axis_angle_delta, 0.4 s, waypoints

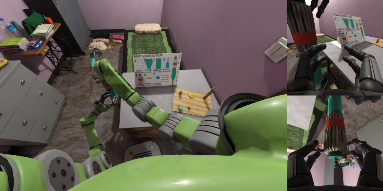R 664 162 1027, 54 24 -81, -42 91 -1, 86, tips 19 -51 146, 18 52 147, -18 51 146, -18 -52 147. L 550 141 916, 70 -71 -4, -71 -70 0, 46, tips 18 31 146, 18 -31 147, -18 -31 147, -18 31 146. Base. Camera 100 -13 1599, 50 -12 -86, -23 -97 0

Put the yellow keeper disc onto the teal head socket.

right position: -4.5 -6.8 3.9; rotation: 0.30 0.56 -0.77 7.1; gripper: 5.7; thumb: 0.0 1.2 0.0; index: 0.0 -1.8 0.0; middle: 0.0 -1.9 0.0; ring: 0.0 1.8 0.0
left position: -0.1 0.0 0.0; rotation: 0.94 -0.30 0.14 0.1; gripper: 4.6; thumb: 0.0 0.1 0.0; index: 0.0 -0.1 0.0; middle: 0.0 0.0 0.0; ring: 0.0 0.0 0.0
base: 0.0 0.0 0.0
